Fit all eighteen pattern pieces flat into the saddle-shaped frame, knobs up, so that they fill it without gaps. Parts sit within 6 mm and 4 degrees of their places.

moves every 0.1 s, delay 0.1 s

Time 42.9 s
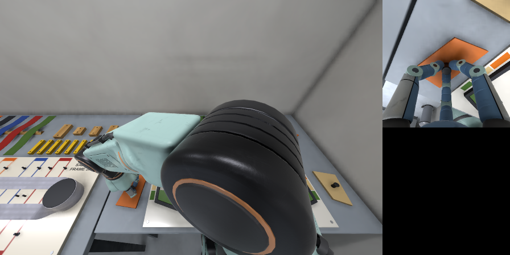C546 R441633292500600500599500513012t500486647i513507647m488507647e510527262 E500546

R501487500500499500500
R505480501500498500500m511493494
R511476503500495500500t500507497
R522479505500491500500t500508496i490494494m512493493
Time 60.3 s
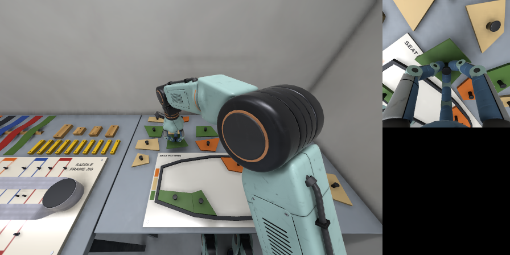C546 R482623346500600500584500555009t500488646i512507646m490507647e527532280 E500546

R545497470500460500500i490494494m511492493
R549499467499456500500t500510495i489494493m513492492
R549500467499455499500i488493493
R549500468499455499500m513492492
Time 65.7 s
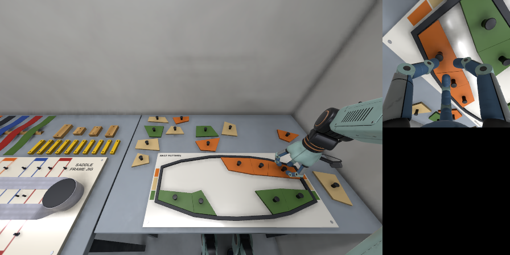C546 R602624316498600501411498454031t500477646i520512647m480511646e562513256 E500546

R534500550501499499500
R533500550501498499500
R533500551
R533500550500499499500
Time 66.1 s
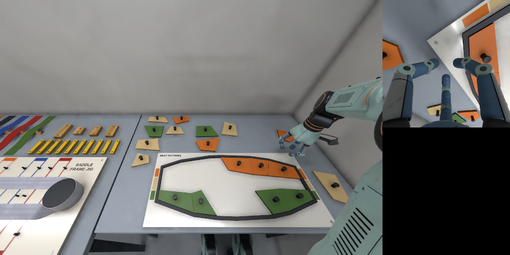C546 R617624338498600500412499452031t500477646i520512647m480511646e574524272 E500546

R533500549500499498500
R532501548
R527503542501499499500
R522506532
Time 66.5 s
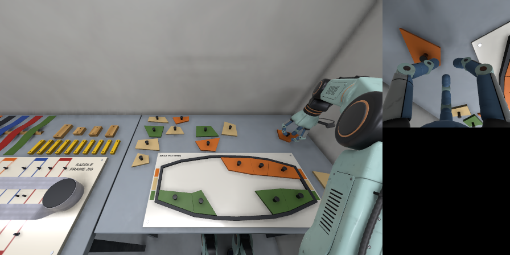C546 R630624358499600500413499451031t500477646i520512647m480511646e585541287 E500546

R515508522501499499500
R509508513
R504505506
R501501502500500500500
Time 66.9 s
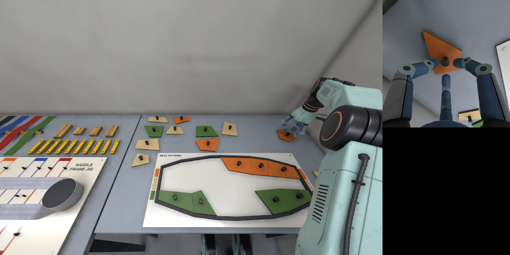C546 R635627364500600500413500450031t500477646i520512647m480511646e589549292 E500546

hold
hold
R500505500
R500511500t500505500i495497500m504498500
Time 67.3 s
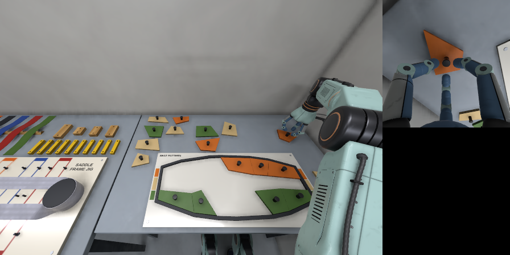C546 R635627365500600500413500450031t500477646i520512647m480511646e589550292 E500546

R500514500
R500513500t500505500i495497500m504498500
R500510500t500505500i495497500m504498500
R500506500t500505500i495497500m504498500
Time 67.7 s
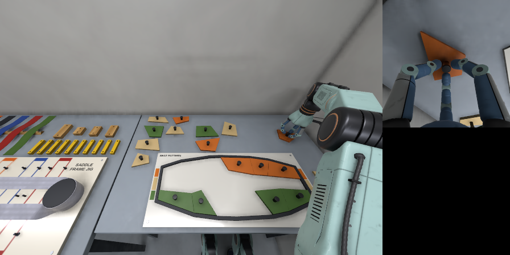C546 R635633365500600500413500450020t500482646i515509647m483509647e590551293 E500546

R500503500t500505500i495497499m504498500
Rt500505500i495497499m504498500
Rt500505500i495497500m504497500
Rt500502499i497498499m503498499
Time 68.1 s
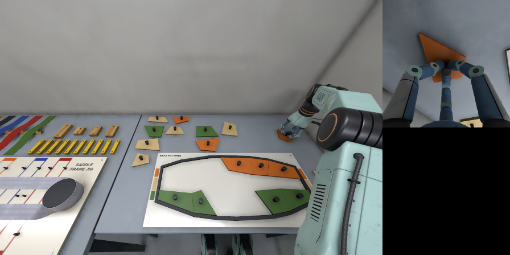C546 R635634365500600500413500450011t500487647i511506647m487508647e590552293 E500546

R500499500t500505496i492495495m508495495
R500494500t500509494i487492491m513493492
R499487499t500511494i486492491m514493492
R495480497500503500500t500509496i489494493m511495494
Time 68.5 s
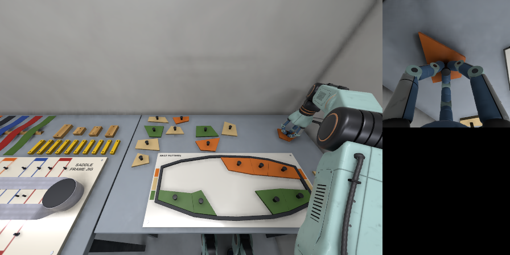C546 R635632365500600500413500450009t500487646i510505646m488506646e590551293 E500546

R489475495500507500500t500507497i491496495m509496495
R479478491500514500500i491495495
R469485487500521501500m509495495
R457492482500530501500
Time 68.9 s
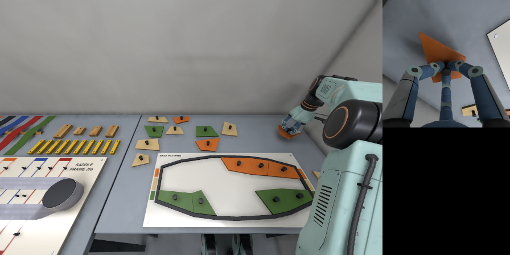C546 R626623361500600500405500469009t500488646i510506646m488507646e583541288 E500546

R448497478500536501500t500508496i490494493m510494494
R443499476500538501500t500509496i488493493m512494493
R443500476500539501500t500510495i487493492m513493492
R444500476499539501500
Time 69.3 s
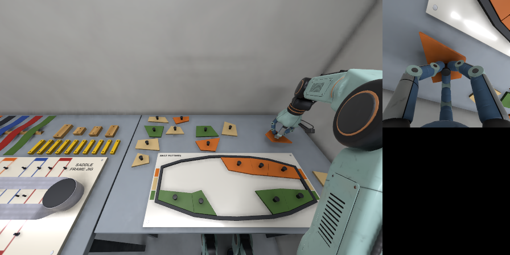C546 R603622351500600501403500524008t500488646i510506646m488507646e570526277 E500546

R443500476499539501500m513493493
R444500476500539501500
R443499476500540501500
R443499476499539502500
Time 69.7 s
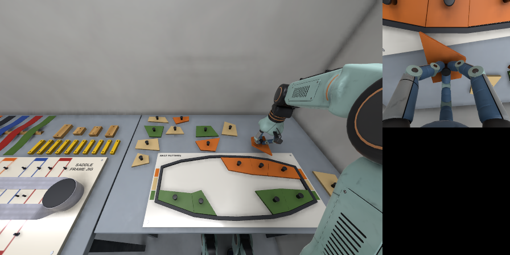C546 R581622341500600501427500569008t500488646i510506646m488507646e561519268 E500546

R443500476499539502500
R443500477499539502500
R443499477500539502500
R442500476499540501500
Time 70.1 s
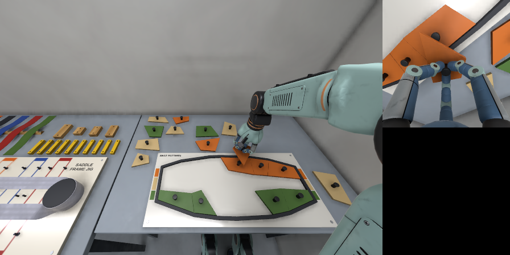C546 R553622329499600500485500599008t500488646i510506646m488507646e553513255 E500546

R445500477499538501500
R452503481499533502500
R462507485500526502500
R475513490500517501500
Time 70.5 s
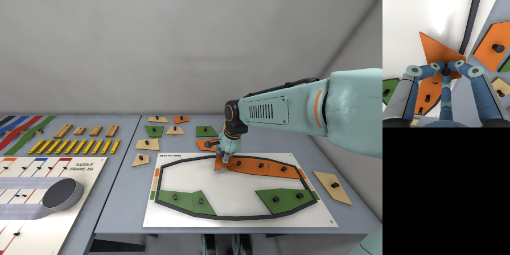C546 R533623320499600500534500594008t500488646i510506646m488507646e551511251 E500546

R485516495499510501500
R493512498499505501500t500508496i490493494m511494494
Rt500506497i492494495m509496495
hold
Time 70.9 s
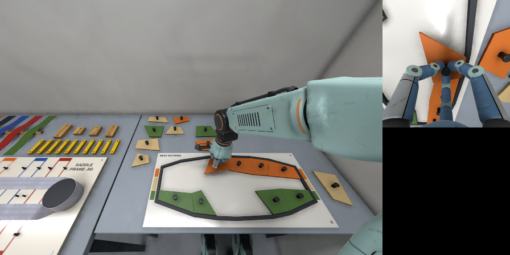C546 R529628318499600499543501591009t500488646i510505646m488507646e550512253 E500546

hold
R499501501500499500500i491495495
R499503501500498499500
R499505501
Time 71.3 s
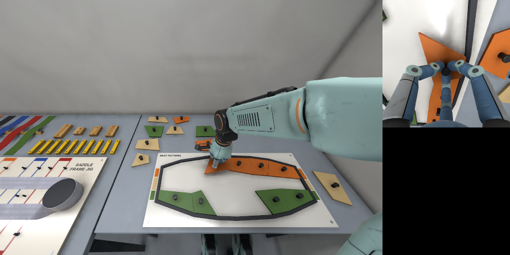C546 R528628318499600499542501591009t500488646i510505646m488507646e550512253 E500546

R500506501500499499500
R500507500
R500507500
R501505501
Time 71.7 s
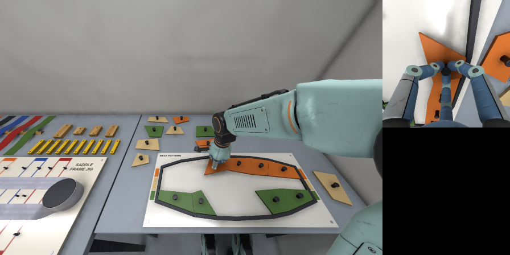C546 R528632319500600499540501591009t500488646i510505646m488507646e549513256 E500546

R502504502t500505498i493496497m507496497
Rt500502499i498499499m502499499
Rt500499500i501500500m499501500
Rt500497500i503502500m497502500
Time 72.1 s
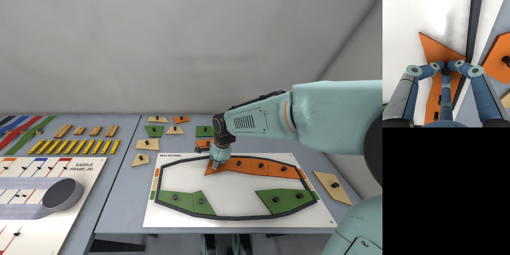C546 R529633319500600499540501591011t500487646i511506647m487507646e549513257 E500546

Rt500495500i504502500m496503500
Rt500490500i510506500m492505500
Rt500492500i508505500m494503500
hold
